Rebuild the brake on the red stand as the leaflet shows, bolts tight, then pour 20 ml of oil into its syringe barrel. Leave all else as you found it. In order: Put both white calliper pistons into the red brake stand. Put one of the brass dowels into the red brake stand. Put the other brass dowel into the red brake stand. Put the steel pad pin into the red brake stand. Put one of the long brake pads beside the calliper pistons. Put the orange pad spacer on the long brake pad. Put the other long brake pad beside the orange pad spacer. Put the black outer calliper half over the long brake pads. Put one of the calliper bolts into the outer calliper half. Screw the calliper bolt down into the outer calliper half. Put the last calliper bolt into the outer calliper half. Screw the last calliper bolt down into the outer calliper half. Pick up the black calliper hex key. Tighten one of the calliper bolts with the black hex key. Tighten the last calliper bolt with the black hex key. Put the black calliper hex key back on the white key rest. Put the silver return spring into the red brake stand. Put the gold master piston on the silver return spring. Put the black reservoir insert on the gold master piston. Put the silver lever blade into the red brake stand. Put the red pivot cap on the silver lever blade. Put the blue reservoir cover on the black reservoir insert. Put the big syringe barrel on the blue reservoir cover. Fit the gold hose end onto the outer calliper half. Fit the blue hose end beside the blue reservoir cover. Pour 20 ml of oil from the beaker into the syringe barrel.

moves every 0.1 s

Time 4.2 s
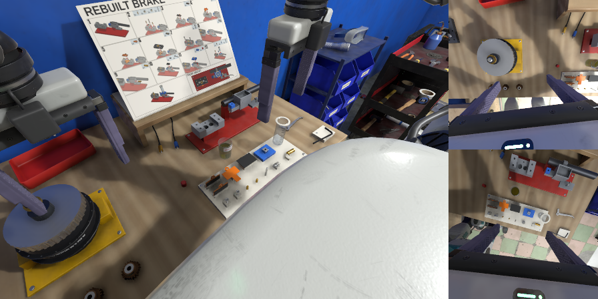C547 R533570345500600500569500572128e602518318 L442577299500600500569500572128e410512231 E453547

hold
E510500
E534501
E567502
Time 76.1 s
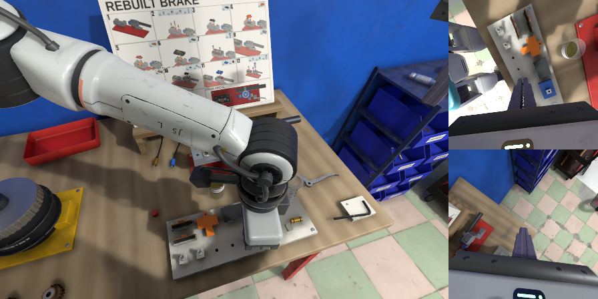C549 R588553322519597518570500429000e625508256 L514614287500600500498500600003e443523299 E500548

L500497500
L500490500
L499482503
L497476508
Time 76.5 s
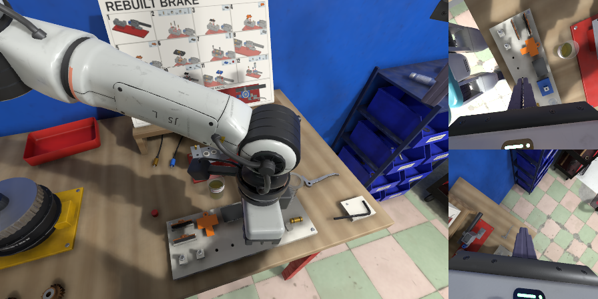C548 R588553322518597518570500429000e625508256 L513608288500600500498500600003e442521299 E500548

L492473518500498500500
L487473532500495500500
L483475543500494500500
L480479548500493500500
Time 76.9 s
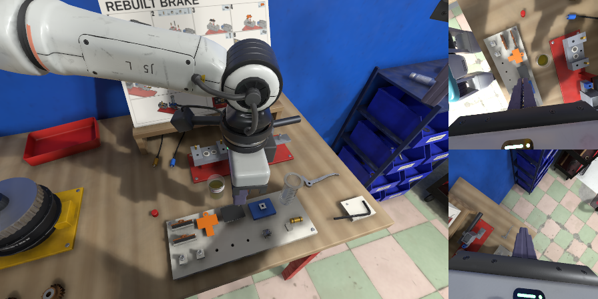C549 R588553322518597518570500429000e625508256 L507597303501600500491500600003e434517298 E500548

L479484551500493501500
L479488552500493501500
L479492552501493500500
L478497553501492500500
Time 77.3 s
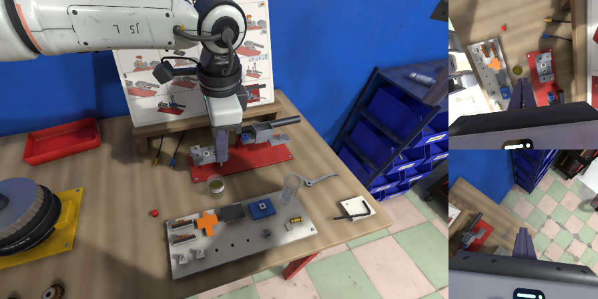C549 R588553322518597518570500429000e625508256 L498592326500600500480500598003e429518297 E500548

L479502551501493500500e502506502
L482509544501495501500e506506502
L487514535501496501500
L492516521
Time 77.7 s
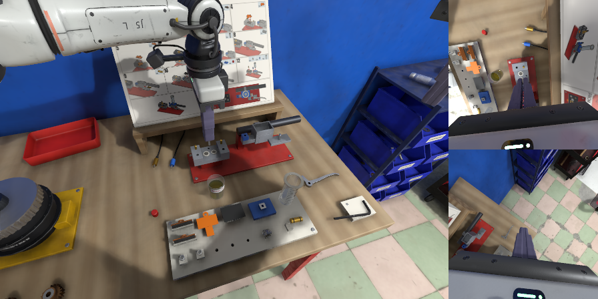C549 R588553322519597518570500429000e625508256 L491596343500600499472501596003e431521298 E500548

L496514510
L499507503
hold
hold
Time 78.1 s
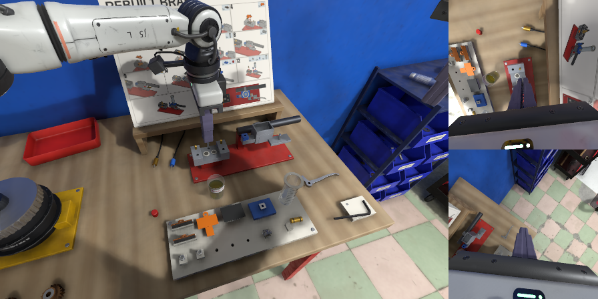C549 R588553322518597518570500429000e625508256 L490599345499600500472500596003e432524299 E500548

L500500500
L500501500
L500503500500500499500
L500505500
L500508500
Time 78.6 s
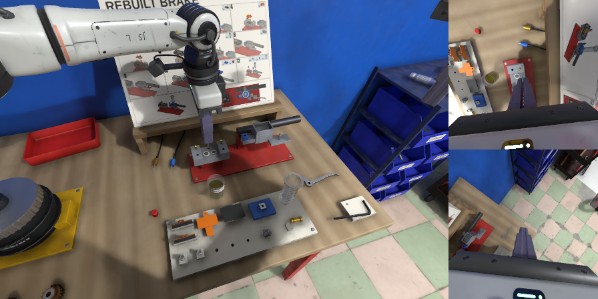C549 R588553322519597518570500429000e625508256 L490600345500600500472500596003e431524299 E500548

L500510500
L501510500
L501508500
hold
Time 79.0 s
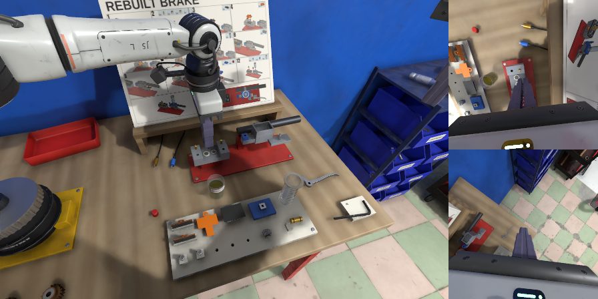C548 R588553322519597518570500429000e625508256 L490603345500600500472500596003e431526299 E500548

hold
hold
L500500500
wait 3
L500500500500500500540
L500500500500500500540
L500500500500500500540
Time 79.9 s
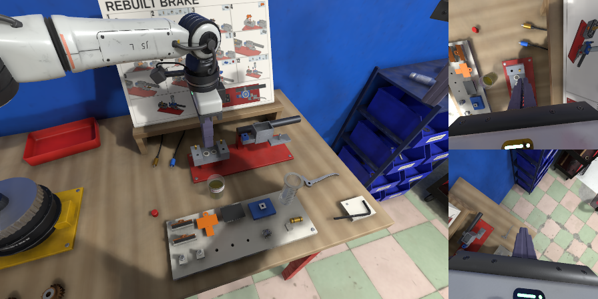C549 R589553322518597518570500429000e625508256 L490603345500600500472500596014e431526299 E500548

L500500500500500500540
L500500500500500500532
hold
hold
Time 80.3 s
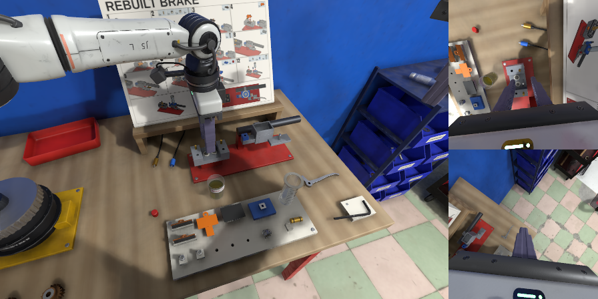C549 R588553322519597518570500429000e625508256 L490603345500600500472500596045e431526299 E500548

hold
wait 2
L500499500
L500494500
L500487498
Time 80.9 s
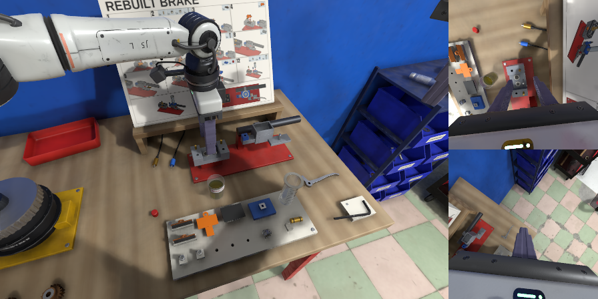C549 R588553322519597518570500429000e625508256 L490603345500600500472500596056e431526299 E500548

L498480490500504500500
L496477480500511500500
L494480467501523500500
L493487456501534501500
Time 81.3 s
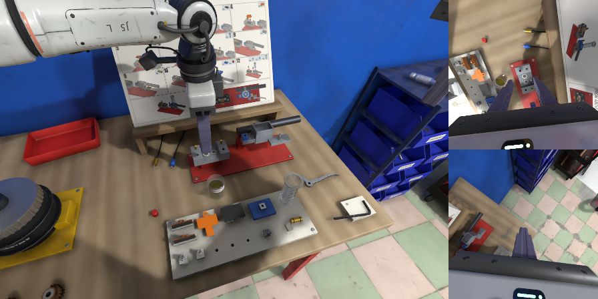C549 R588553322518597518570500429000e625508256 L489594336500600501490499600056e424520297 E500548

L492494451500539501500
L491500451500540501500
L491504452500540501500
L492506452500540502500e483499493
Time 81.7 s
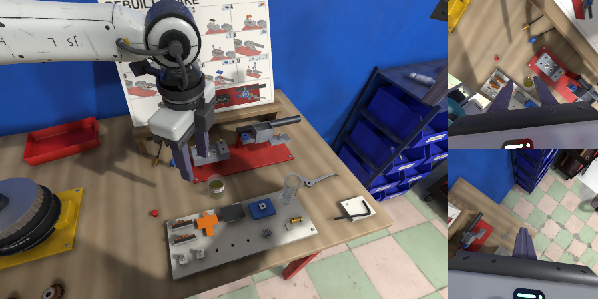C549 R589553322518597518570500429000e625508256 L485593315500600503548497588056e413519293 E500548

L492510452500540502500e486500494
L492514453499539502500
L492520455499537502500
L493524460500532502500
